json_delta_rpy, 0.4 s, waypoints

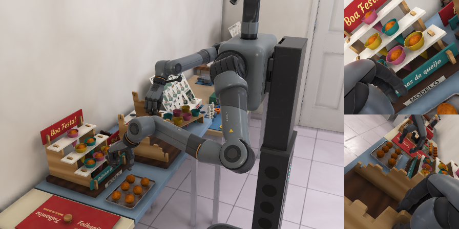R 463 2 171, 3 2 -100, 2 100 2, 3, tips 17 38 122, 24 57 124, 6 58 123, -14 58 121. L 410 378 112, -1 0 -100, -100 -3 1, 46, tips 16 -15 124, 26 -78 125, 6 -78 124, -13 -40 67. Base. Camera -256 1287 837, 40 -81 -42, -90 -44 -1

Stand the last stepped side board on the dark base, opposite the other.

{"right": {"position": {"x": -13.4, "y": 0.1, "z": -10.0}, "rotation": {"roll": -1.3, "pitch": 1.3, "yaw": 5.4}, "grip": 0.00, "thumb": {"thumb_x": 5.1, "thumb_y": 31.4, "thumb_z": -16.2}, "index": {"index_x": -1.9, "index_y": -19.9, "index_z": -9.6}, "middle": {"middle_x": 0.0, "middle_y": -6.8, "middle_z": -3.0}, "ring": {"ring_x": -0.2, "ring_y": -2.6, "ring_z": -1.1}}, "left": {"position": {"x": -0.5, "y": -0.7, "z": -0.3}, "thumb": {"thumb_x": -0.1, "thumb_y": 0.1, "thumb_z": 0.4}, "index": {"index_x": -0.2, "index_y": -0.3, "index_z": 0.6}, "middle": {"middle_x": 0.0, "middle_y": 0.1, "middle_z": -0.7}, "ring": {"ring_x": 0.1, "ring_y": 0.2, "ring_z": 0.2}}}
